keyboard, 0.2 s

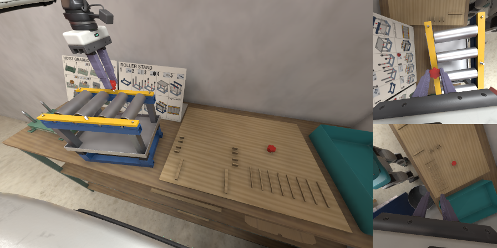R 411 186 128, 0 100 0, 78 0 62, 35. L -289 227 446, 0 100 0, -10 0 -99, 32. Base. Head 15 45. Camera 530, 0 71 70, 100 0 0

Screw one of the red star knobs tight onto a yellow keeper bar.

L> f3 x10
